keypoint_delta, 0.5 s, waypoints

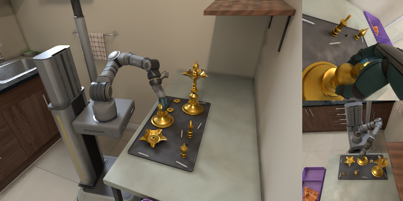R 24 557 809, 0 100 0, 28 0 -96, 42, tips 14 11 105, 20 65 106, 5 66 106. Base. Camera 660, -3 54 84, 100 6 0

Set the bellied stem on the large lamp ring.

R500499502448501454552501547t499496500i500506500m501506500
